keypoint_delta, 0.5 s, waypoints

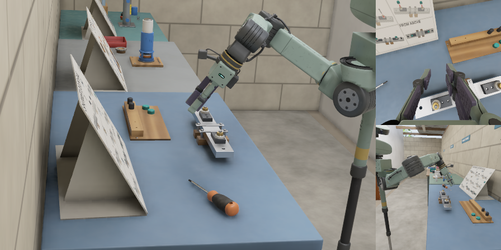R 55 542 1633, -55 83 5, 8 0 100, 34. Base. Camera 681, 2 35 94, 100 -7 0

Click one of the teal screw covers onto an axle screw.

R500500499499500501500501501 B506473500
